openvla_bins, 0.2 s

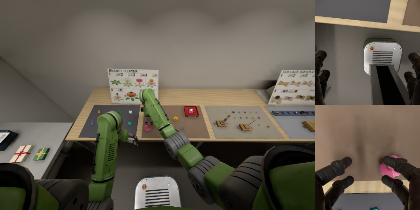R -61 106 803, 0 63 78, 0 78 -63, 48, tips 18 -32 146, 18 32 146, -18 32 147, -18 -32 147. L -201 229 637, 0 63 78, 100 -5 4, 126, tips 18 74 147, 18 -74 147, -18 -74 147, -18 74 147. Base. Camera 742, 0 -63 -78

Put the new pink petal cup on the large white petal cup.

125 139 120 128 128 128 98 128 128 128 128 128 128 128 128 128 128 128 128 128 128 128 128 128 128 255 128 128 128 128 128 128 128 128 128 128 128 128 128 128 128
